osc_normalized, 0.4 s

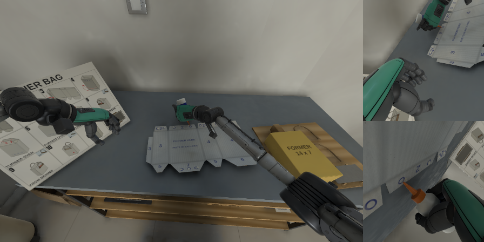R 701 -14 50, 94 4 -33, -15 94 -31, 2, tips 16 34 123, 22 52 123, 4 49 122, -12 53 120, -27 88 110. L 467 248 127, -2 -2 -100, -83 56 1, 40, tips 15 -19 124, 21 -75 125, 4 -74 125, -13 -75 122, -27 -77 109. Base. Head 0 34. Camera 169 0 495, 71 0 -70, 0 -100 0

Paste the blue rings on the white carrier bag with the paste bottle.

[0.002, -0.025, 0.040, 0.000, 0.000, -0.007, 1.00, 0.000, 0.000, 0.000, 0.000, 0.000, 0.000, 0.000, 0.000, 0.000, 0.000, 0.000, 0.000, 0.000, 0.000, 0.000, 0.000, 0.000, 0.000, 0.000, 0.000, 0.000, 0.17, 0.000, 0.000, 0.000, 0.000, 0.000, 0.000, 0.000, 0.000, 0.000, 0.000, 0.000, 0.000, 0.000, 0.000, 0.000, 0.000, 0.000, 0.000, 0.000, 0.000]
